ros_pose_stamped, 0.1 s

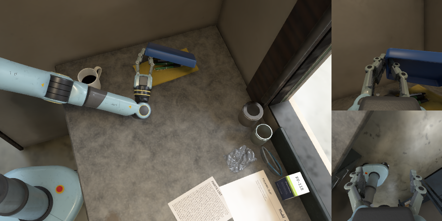R 516 -241 133, 0 0 -100, 0 -100 0, 104. L 325 707 178, -34 86 37, 91 40 -9, 4. Camera 669 119 1131, -16 38 -91, 90 44 3
right_pose: {position: {x: 0.5162, y: -0.2407, z: 0.1326}, orientation: {x: 1.000, y: 0.000, z: -0.001, w: 0.000}}
right_gripper: {position: 0.1040}
left_pose: {position: {x: 0.3249, y: 0.7073, z: 0.1778}, orientation: {x: -0.337, y: -0.446, z: -0.431, w: 0.708}}
left_gripper: {position: 0.0044}

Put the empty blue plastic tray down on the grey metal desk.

right_pose: {position: {x: 0.5157, y: -0.2407, z: 0.1329}, orientation: {x: 1.000, y: 0.000, z: 0.000, w: 0.000}}
left_pose: {position: {x: 0.3258, y: 0.7106, z: 0.1913}, orientation: {x: -0.357, y: -0.500, z: -0.420, w: 0.668}}
left_gripper: {position: 0.0001}
